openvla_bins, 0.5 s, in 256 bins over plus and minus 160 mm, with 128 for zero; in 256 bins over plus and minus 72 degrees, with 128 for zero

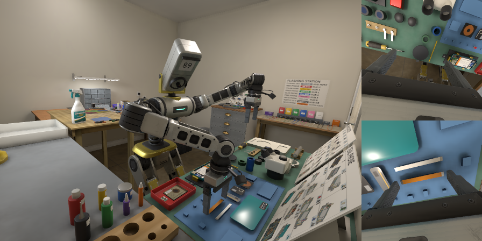R 123 286 597, -6 97 22, -68 12 -72, 108. L 380 -8 918, -6 97 22, -65 13 -75, 110. Base. Camera 430, 6 -97 -22

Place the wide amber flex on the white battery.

127 135 129 128 127 128 244 128 128 128 128 128 128 255 128 128 128
